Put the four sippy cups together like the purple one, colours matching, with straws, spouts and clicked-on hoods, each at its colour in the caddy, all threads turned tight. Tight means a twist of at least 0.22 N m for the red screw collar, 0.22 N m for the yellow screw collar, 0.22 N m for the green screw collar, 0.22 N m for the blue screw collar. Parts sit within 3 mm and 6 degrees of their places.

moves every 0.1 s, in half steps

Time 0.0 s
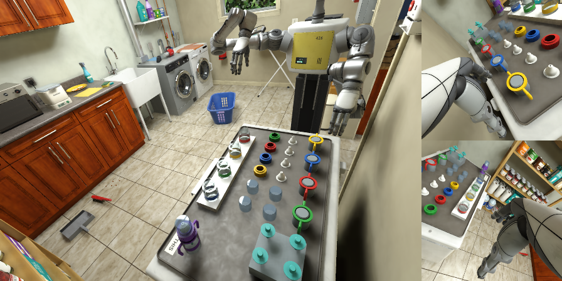C537 R530585514500600500442500418104t509490633i525612635m507613635r489613631e500569601 L616633426500600500558500581103t509510633i525388635m507387635r489387631e669652482

R503498502 L502498501
R502494501 L502494501
R502482501e500488496 L503484502e500484500
R504468500e499470497 L504468500e502468501
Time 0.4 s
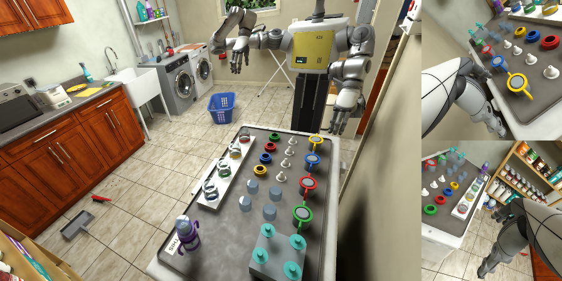C537 R529584514500600500442500418104t509490633i525612635m507613635r489613631e500567601 L616632427501600500558499581103t509510633i525388635m507387635r489387631e668651482

R504454500e499458497 L504454500e500454500
R503444502e500452496 L503446502e496450495
R503444502e500454496 L502446501e496450495
R502450501e500456496 L502450501e498452496
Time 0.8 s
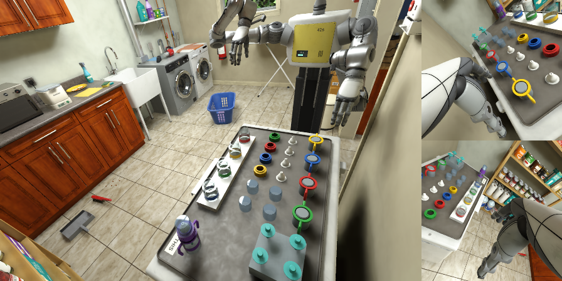C537 R530572514500600500442500418104t509490633i525612635m507613635r489613631e500557601 L616620427500600500558500581103t509510633i525388635m507387635r489387631e668641481

R503454499e500458496 L502452501e499454497
R504456500e499460497 L502456501e501456498
R503456502e499460497 L502456501e500458500
R503456502e499460497 L502458501e500458500
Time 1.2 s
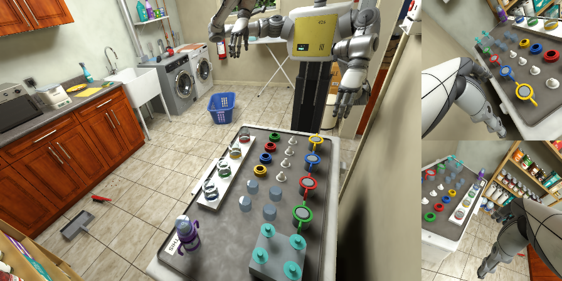C537 R530563514500600500442500418104t509490633i525612635m507613635r489613631e500548601 L616611427500600500558500581103t509510633i525388635m507387635r489387631e668631481

R503456502e499460497 L502456501e498456499
R503462502e499464497 L504462500e502460501
R502474501e500472500 L504474500e506468506
hold
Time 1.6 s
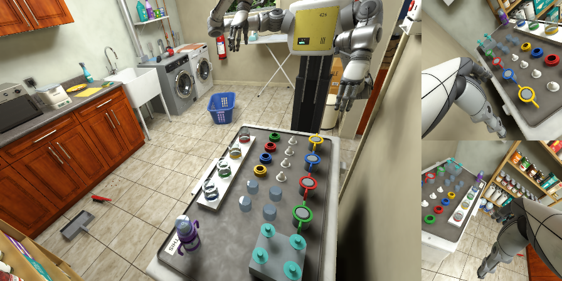C537 R530556514500600500442500418104t509490633i525612635m507613635r489613631e500540601 L616605426500600500558500581103t509510633i525388635m507387635r489387631e669623482

L502498501
hold
R503496499
hold
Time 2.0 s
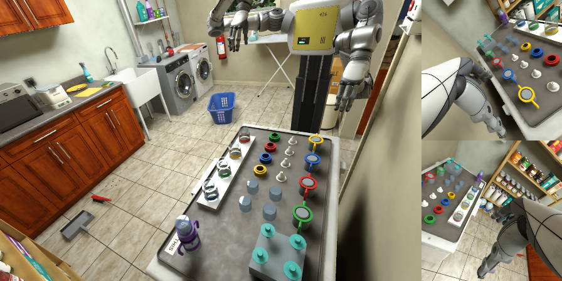C537 R529557514500600500442500418104t509490633i525612635m507613635r489613631e500540601 L616605426500600500558500581103t509510633i525388635m507387635r489387631e669623482

hold
B500496503
B500490508
B500484513
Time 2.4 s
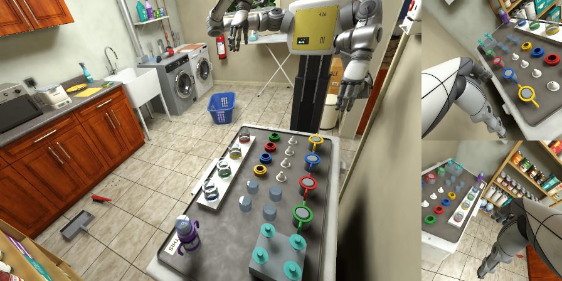C537 R529556513500600500444500417104t509490633i525612635m507613635r489613631e498540601 L617605427500600500557500582103t509510633i525388635m507387635r489387631e668623483

B500478517
B500472521
B500467526
B501461531
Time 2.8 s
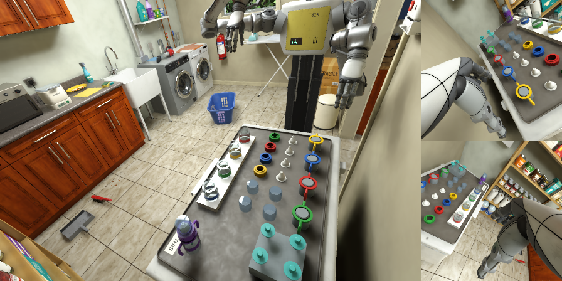C537 R524556512500600500449500414104t509490633i525612635m507613635r489613631e489540597 L618605432500600500551500586103t509510633i525388635m507387635r489387631e666623490

B501456535
B501451539
B501447542
B502443545
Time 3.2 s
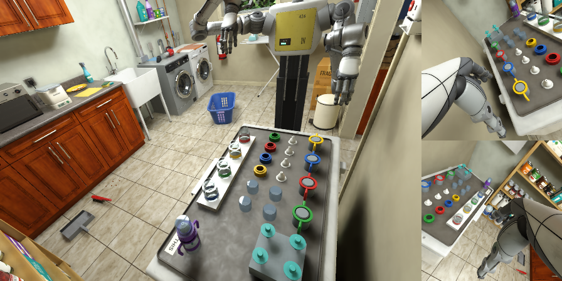C537 R516556509500600500460500409104t509490633i525612635m507613635r489613631e472540590 L619605440500600500541500591103t509510633i525388635m507387635r489387631e660623503

B502440548
B502436551
B503432554
B503431555
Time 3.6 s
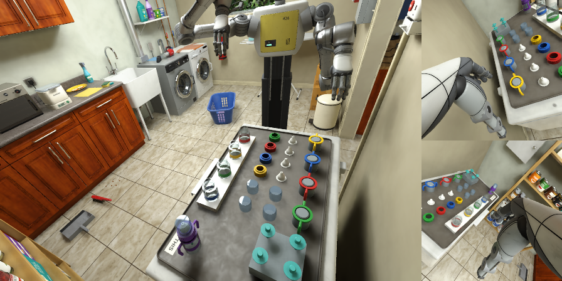C537 R507556503500600500474500403104t509490633i525612635m507613635r489613631e451540576 L619605451500600500526500596103t509510633i525388635m507387635r489387631e650623519

B503429556
B503428557
B503426558
B503427558
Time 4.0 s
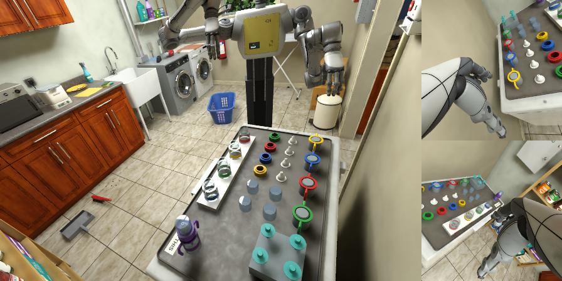C537 R497556495500600500490500400104t509490633i525612635m507613635r489613631e430540558 L616605462500600500510500600103t509510633i525388635m507387635r489387631e636623534

B503427558
B503427558
B503428557
B503430556
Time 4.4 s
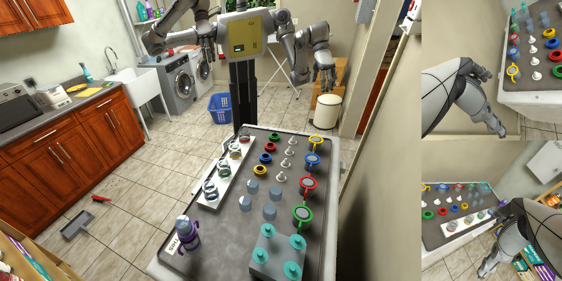C537 R489556485500600500507500400104t509490633i525612635m507613635r489613631e413540536 L612605473500600500493500600103t509510633i525388635m507387635r489387631e620623548

B502433553
B502435551
B502439549
B502442546
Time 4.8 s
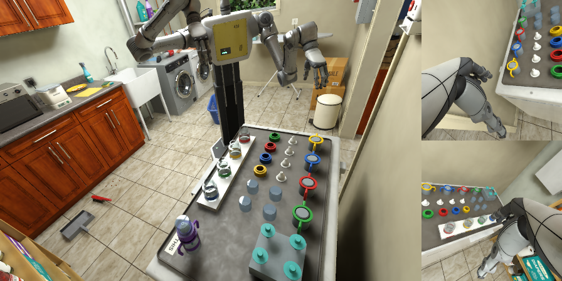C537 R484556476500600500522500402104t509490633i525612635m507613635r489613631e401540514 L607605482500600500478500598103t509510633i525388635m507387635r489387631e603623557

B501447542
B501451539
B501456535
B501460531
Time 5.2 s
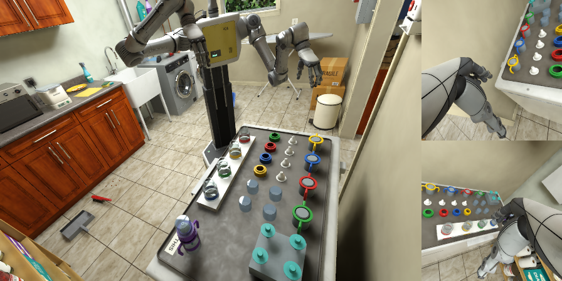C537 R481556468500600500533500406104t509490633i525612635m507613635r489613631e394540496 L602605488500600500468500595103t509510633i525388635m507387635r489387631e590623563

B500466527
B500472522
B500478517
B500484513
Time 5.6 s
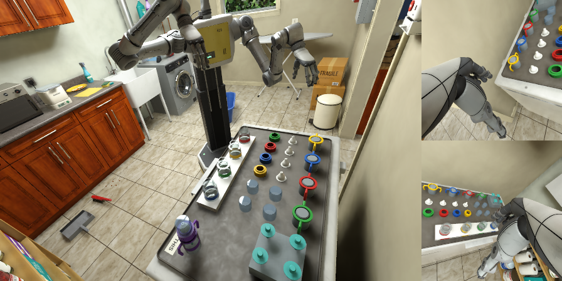C537 R479556464500600500538500408104t509490633i525612635m507613635r489613631e390540486 L600605491500600500462500593103t509510633i525388635m507387635r489387631e581623565

B500490509
L502498504
B501496502
B502492504
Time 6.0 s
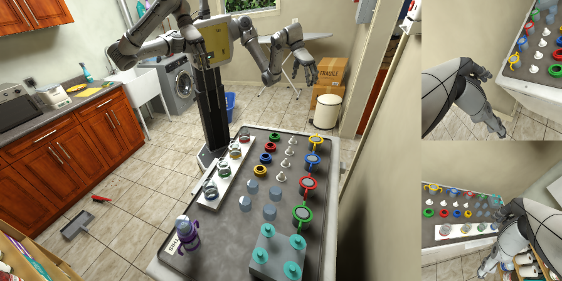C537 R480556463500600500540500408104t509490633i525612635m507613635r489613631e390540483 L600605492500600500461500592103t509510633i525388635m507387635r489387631e579623565

B504485508
B506479511
B507472514
B509466517
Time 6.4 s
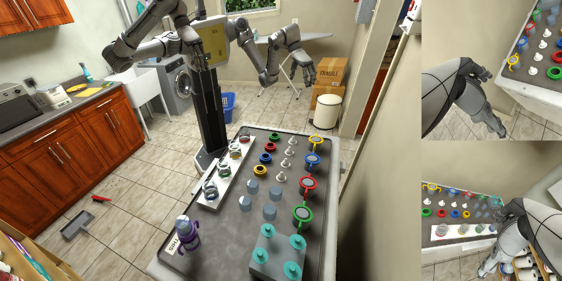C537 R477556457500600500543500410104t509490633i525612635m507613635r489613631e387540475 L596605490500600500457500590103t509510633i525388635m507387635r489387631e574623563

B510461521
B512457523
B513452526
B515447528
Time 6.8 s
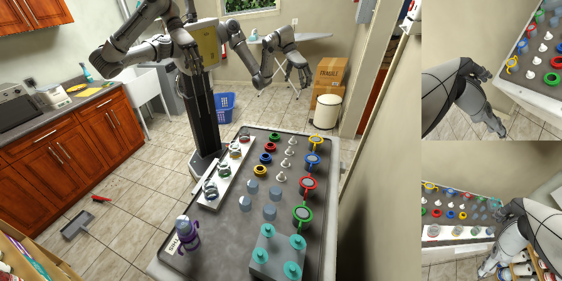C537 R473556445500600500549500413104t509490633i525612635m507613635r489613631e381540457 L589605486500600500451500587103t509510633i525388635m507387635r489387631e563623557

B516443530
B517438532
B518435534
B519433536
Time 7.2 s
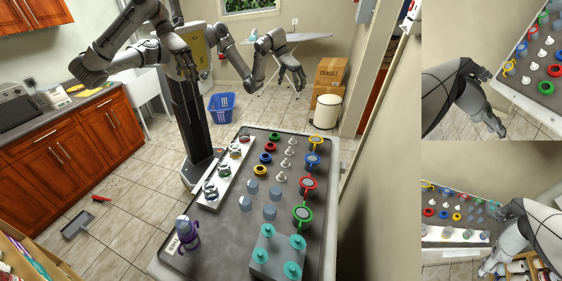C537 R467556427500600500557500418104t509490633i525612635m507613635r489613631e376540432 L579605479500600500443500582103t509510633i525388635m507387635r489387631e547623548

B520431537
B521429538
B521428538
B521428539
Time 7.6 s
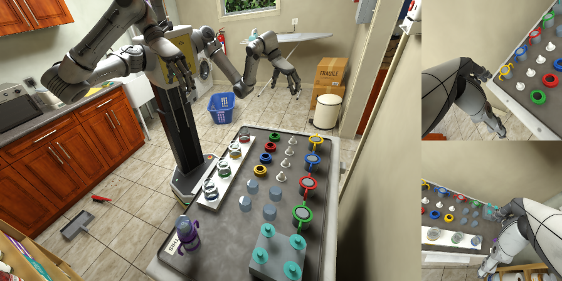C537 R464556406500600500566500425104t509490633i525612635m507613635r489613631e373540401 L569605471500600500434500575103t509510633i525388635m507387635r489387631e530623536

B521428539
B521428538
B520429537
B520431537
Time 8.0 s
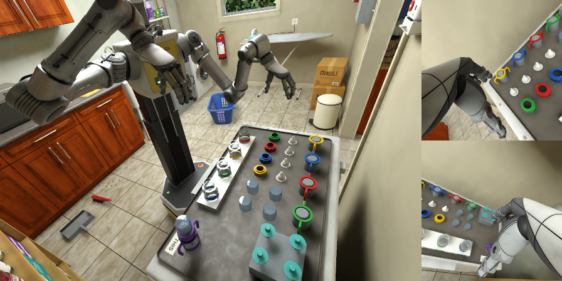C537 R463557385500600500574500433104t509490633i525612635m507613635r489613631e373540370 L561605461500600500426500567103t509510633i525388635m507387635r489387631e514623522

B519432536
B518435534
B517439532
B517442531
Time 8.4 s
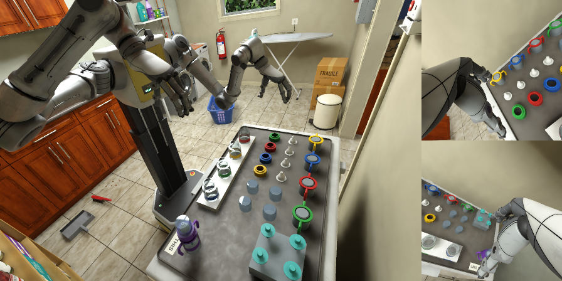C537 R464556366500600500580500441104t509490633i525612635m507613635r489613631e376540342 L554605451500600500420500560103t509510633i525388635m507387635r489387631e501623507

B515446529
B514450527
B512455524
B511460521
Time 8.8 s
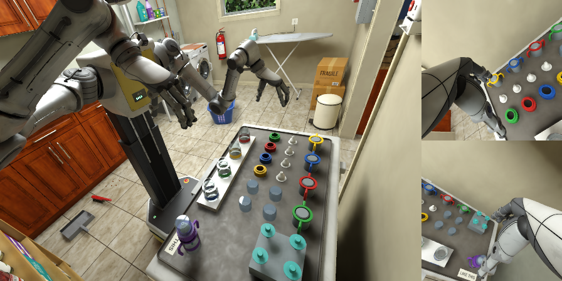C537 R467557353500600500585500447104t509490633i525612635m507613635r489613631e381540320 L549605444500600500415500553103t509510633i525388635m507387635r489387631e492623495

B509466518
B507472515
B506478512
B504484508
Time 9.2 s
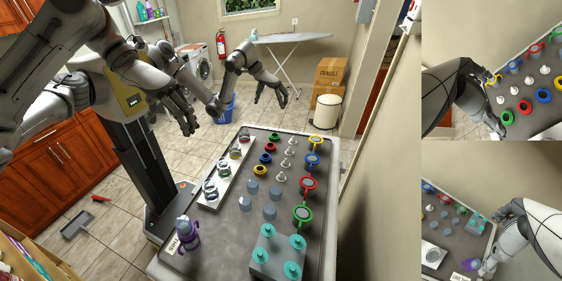C537 R468556345500600500587500451104t509490633i525612635m507613635r489613631e385540308 L547605440500600500413500550103t509510633i525388635m507387635r489387631e487623488

B503490505
hold
hold
hold
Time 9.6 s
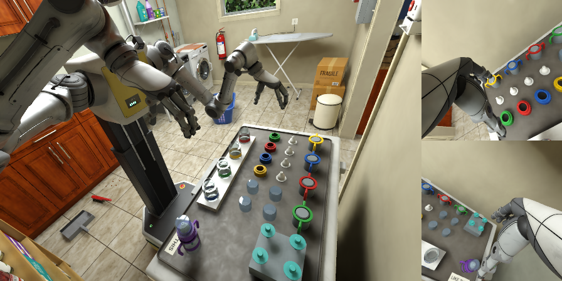C537 R469556344500600500587500451104t509490633i525612635m507613635r489613631e385540305 L547605440500600500413500549103t509510633i525388635m507387635r489387631e486623486

hold
hold
hold
L500496500
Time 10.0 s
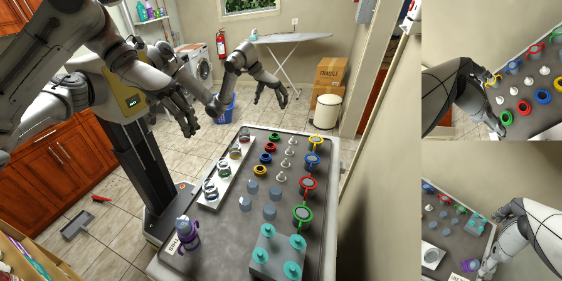C537 R469556344500600500587500451104t509490633i525612635m507613635r489613631e385540305 L547605439500600500413500549103t509510633i525388635m507387635r489387631e486623486

L503484492499502494500e510492506
L505466480497506486500e525482516
L507444462495512478500e541470525
L503428446495516471500e554456534
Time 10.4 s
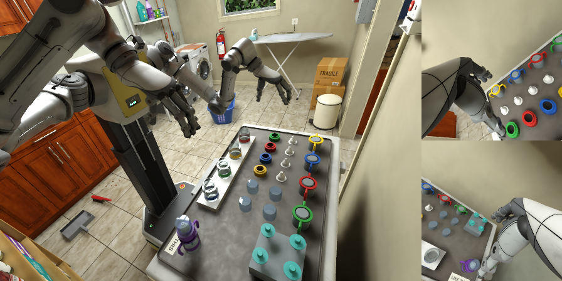C537 R469556344500600500587500451104t509490633i525612635m507613635r489613631e385540305 L548598435509600499416508553103t509510633i525388635m507387635r489387631e491619489

L496422431494522468500e564442545
L482424423493528470500e569430555
L469436422494532472500e573416564
L455458428495534478500e569404571
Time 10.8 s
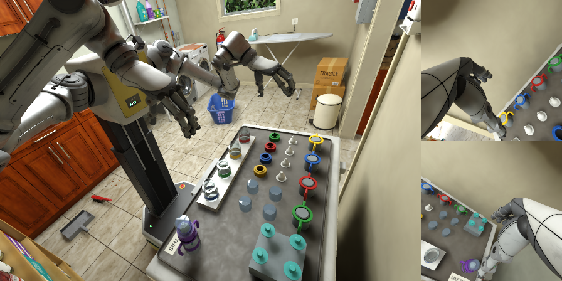C537 R469556344500600500587500451104t509490633i525612635m507613635r489613631e385540305 L546583418530595492431527567103t509510633i525388635m507387635r489387631e506605499

L446486443500534486500e564394580
L444514465503532495500e553384585
L447540491507526507500e541382589
L455558519508518517500e527380590
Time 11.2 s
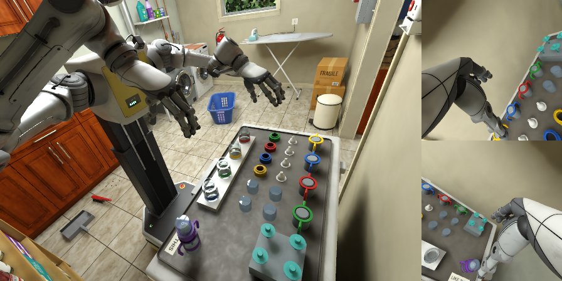C537 R469556344500600500587500451104t509490633i525612635m507613635r489613631e385540305 L534587410531594490449526582103t509510633i525388635m507387635r489387631e517581516

L465568544510510525500e514386591
L473570563511502528500e503394586
L480566574510496530500e493406580
L483554577508492529500e487420567
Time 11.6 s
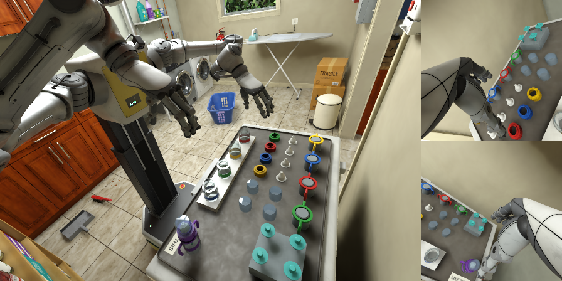C537 R469556344500600500587500451104t509490633i525612635m507613635r489613631e385540305 L529601423513599497446510583103t509510633i525388635m507387635r489387631e519559533

L487542570505488526500e484434556
L490530557503488521500e486448541
L495518539503492514500e492466524
L495508520502496508500e499484509
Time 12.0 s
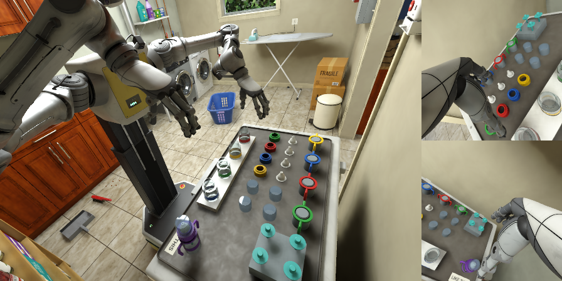C537 R469556344500600500587500451104t509490633i525612635m507613635r489613631e385540305 L527607433501600500439501580103t509510633i525388635m507387635r489387631e515548543

hold
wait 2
L499498502
R498498503
R497502508504500500500
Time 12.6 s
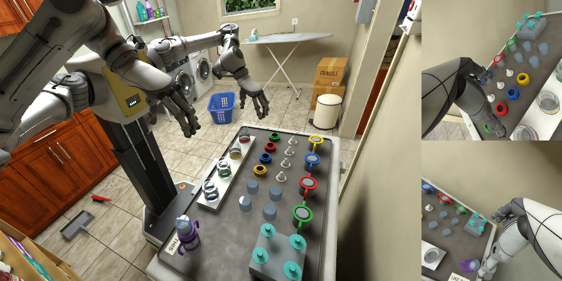C537 R469556344500600500587500451104t509490633i525612635m507613635r489613631e385540305 L526607434500600500439500579103t509510633i525388635m507387635r489387631e515548544

R497508520513502498500e500506500
R496514533523504500500e498508499
R494518548535506501500e500514500
R493520561547508501500e496518500
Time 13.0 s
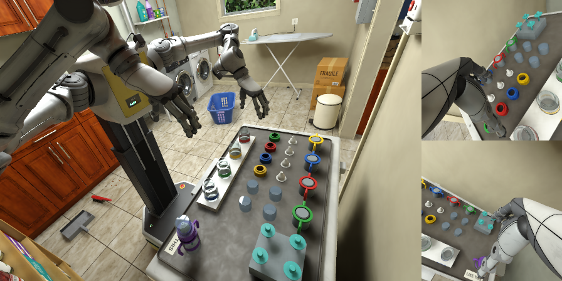C537 R469559351500599516586508449104t509490633i525612635m507613635r489613631e385541305 L527607434500600500439500579103t509510633i525388635m507387635r489387631e515548544

R490518574558512505500e492522497
R485512585569518510500e492528497
R485502592580524515500e489530495
R484490594592532522500e487530499
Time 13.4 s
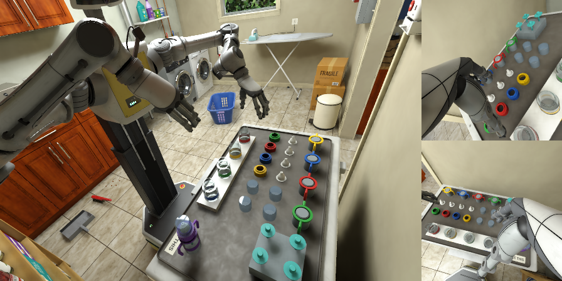C537 R466561370500580560578538450104t509490633i525612635m507613635r489613631e382546305 L527607434500600500439500579103t509510633i525388635m507387635r489387631e515548544

R486472590602540533500e482532498
R491456579609546544500e484540499
R503440560613552556500e479538499
R517428537621558570500e477536500
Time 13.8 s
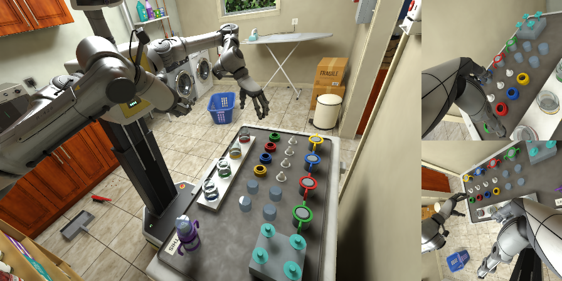C537 R466551388512519598545586478104t509490633i525612635m507613635r489613631e378552304 L526608434500600500439500579103t509510633i525388635m507387635r489387631e515548544

R536424510625560583500e480536502
R555432483628560594500e485536502
R572446460628560601500e483528501
R584470444627560607500e492520502
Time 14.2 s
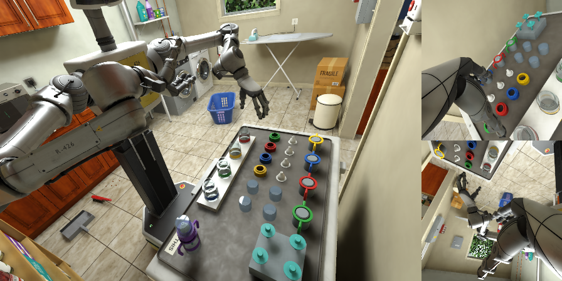C537 R477535387554464576496589545104t509490633i525612635m507613635r489613631e374557305 L526607434500600500439500579103t509510633i525388635m507387635r489387631e515548544

R591496437623558609500e497512501
R588524437616558605500e509498501
R577552444606556601500
R559576450600556597500
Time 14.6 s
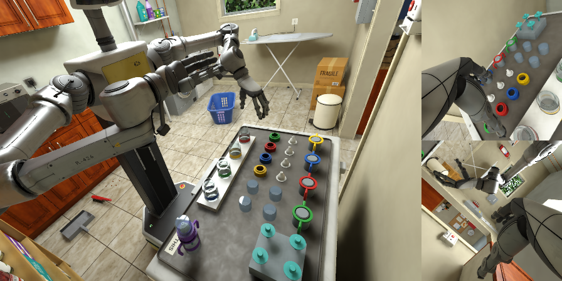C537 R499540369599494509491500600104t509490633i525612635m507613635r489613631e375557305 L526608434500600500439500579103t509510633i525388635m507387635r489387631e515548544

R542594455591556592500
R524610458583558589500
R504618463577558585500
R485622467568560580500e510480499
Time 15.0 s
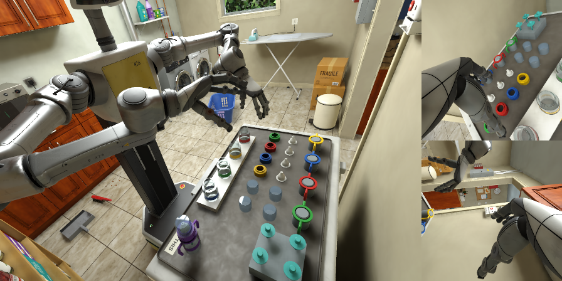C537 R505565359581558487546453575104t509490633i525612635m506613635r489613631e377554304 L527607434500600500439500579103t509510633i525388635m507387635r489387631e515548544

R469620474558560574500e512482500
R455612477549560568500e512482500
R446602481539558562500e512482500
R442590483530554554500e512484500
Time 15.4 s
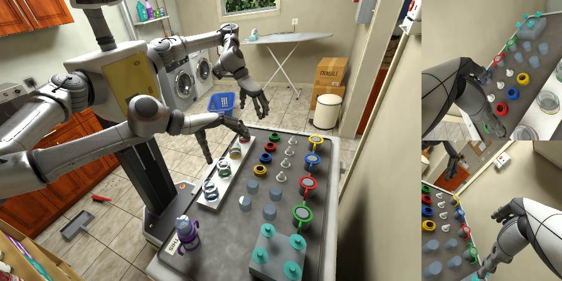C537 R495591354537592492590467529104t509490633i525612635m506613635r489613631e378551304 L526608434500600500439500579103t509510633i525388635m507387635r489387631e515548544

R443572486523546547500e512484500
R446558488516540538500e512488500
R452544489512534531500e510490499
R462532493507526523500e510492499
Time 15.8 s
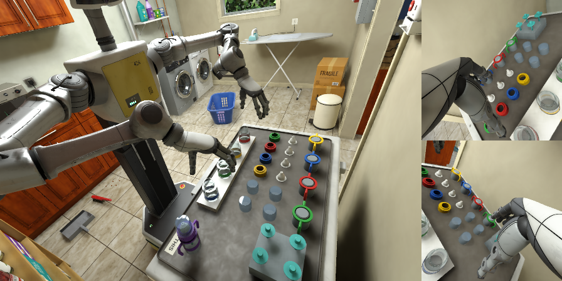C537 R483604352508600499600492496104t509490633i525612635m507613635r489613631e379548304 L527607434500600500439500579103t509510633i525388635m507387635r489387631e515547544

R474520496502516515500
R487508499501508510500
R494502501
hold
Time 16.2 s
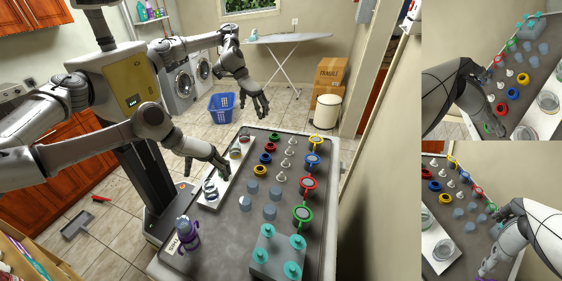C537 R480607351500600500599500488104t509490633i525612635m507613635r489613631e380547304 L526607434500600500439500579103t509510633i525388635m507387635r489387631e515548544

hold
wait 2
R497496501
R496496502
hold
